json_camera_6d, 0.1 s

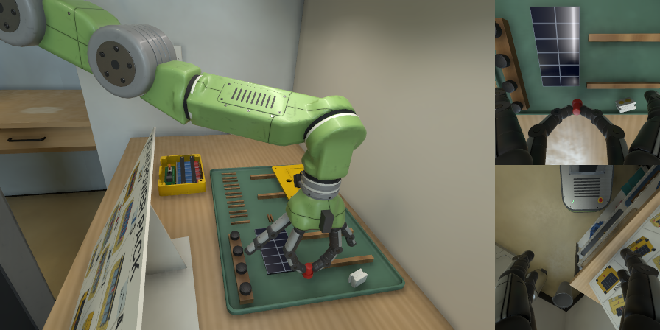R -392 146 175, -5 87 49, 63 -35 69, 126, tips 18 -74 147, 18 74 147, -18 74 147, -18 -74 147. L 108 173 494, -4 89 45, 99 -4 16, 126, tips 18 99 131, 18 -104 128, -18 -13 145, -18 11 145. Base. Camera 1237, 5 -87 -49
{"right": {"position": [-0.392, 0.146, 0.175], "rotation": [-0.777, -0.340, 0.529, 0.627, -0.353, 0.694], "gripper": 0.126, "thumb": [0.018, -0.074, 0.147], "index": [0.018, 0.074, 0.147], "middle": [-0.018, 0.074, 0.147], "ring": [-0.018, -0.074, 0.147]}, "left": {"position": [0.108, 0.173, 0.494], "rotation": [-0.159, -0.455, 0.876, 0.986, -0.037, 0.160], "gripper": 0.126, "thumb": [0.018, 0.099, 0.131], "index": [0.018, -0.104, 0.128], "middle": [-0.018, -0.013, 0.145], "ring": [-0.018, 0.011, 0.145]}, "base": [0.000, 0.000, 0.000]}

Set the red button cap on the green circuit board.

{"right": {"position": [-0.392, 0.146, 0.175], "rotation": [-0.777, -0.339, 0.530, 0.627, -0.355, 0.693], "gripper": 0.126, "thumb": [0.018, -0.074, 0.147], "index": [0.018, 0.074, 0.147], "middle": [-0.018, 0.074, 0.147], "ring": [-0.018, -0.074, 0.147]}, "left": {"position": [0.108, 0.143, 0.502], "rotation": [-0.160, -0.455, 0.876, 0.986, -0.035, 0.162], "gripper": 0.126, "thumb": [0.018, 0.100, 0.130], "index": [0.018, -0.104, 0.128], "middle": [-0.018, 0.005, 0.137], "ring": [-0.018, -0.007, 0.135]}, "base": [0.000, 0.000, 0.000]}
